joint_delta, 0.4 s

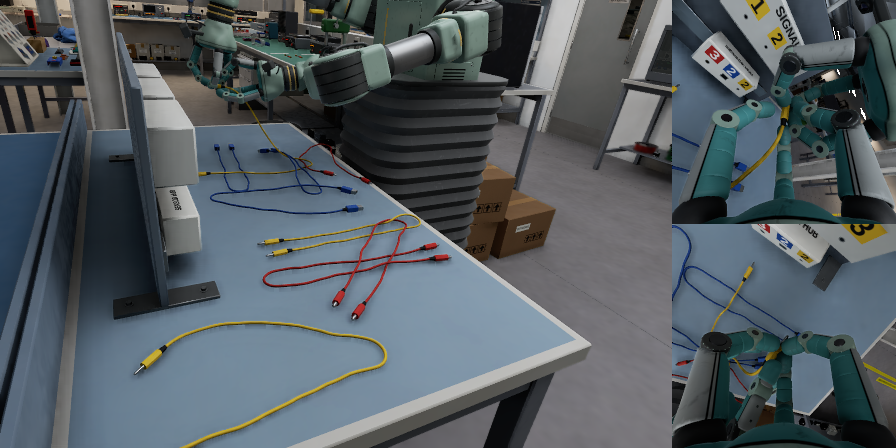R joints 106 17 -105 86 -113 93 -52, 582 -65 187, 20 -2 -98, 1 -100 2, 4, tips 0 -14 132, 5 3 132, -9 6 131. L joints 75 12 -102 119 30 -119 -43, 555 -57 191, 96 -22 -16, 15 -4 99, 25, tips 0 21 146, 18 -10 146, -18 -10 146. Torso joints 400. Base. Camera 766 1017 384, -41 -79 -46, -90 42 8

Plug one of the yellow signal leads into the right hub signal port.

R499500500499500500499496t500506497i500495498m504494495 L500500500500500500500489t500493500i495503500m505503500
